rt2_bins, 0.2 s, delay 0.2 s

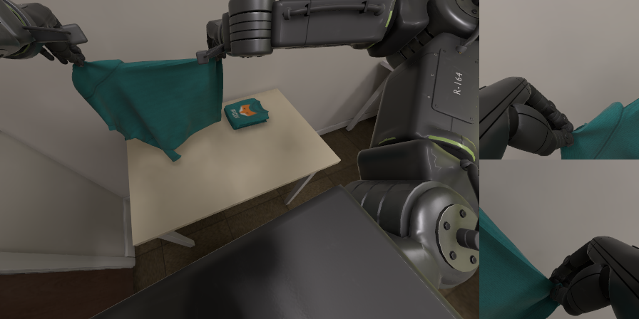R 553 -174 386, 46 -2 -89, 89 -4 46, 0, tips 11 39 102, 18 46 106, 3 49 106, -11 40 102, -24 42 92. L 564 103 439, 46 -2 -89, -89 4 -46, 0, tips 12 -32 105, 18 -42 105, 5 -41 106, -11 -38 102, -24 -40 92. Base. Camera 126 -31 598, 48 -24 -84, -44 -90 0

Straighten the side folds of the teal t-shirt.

0 127 128 128 128 128 128 255 128 128 128 128 128 128 128 128 128 128 128 128 128 128 128 127 128 128 128 128 128 255 128 128 128 128 128 128 128 128 128 128 128 128 128 128 128 85 128 128
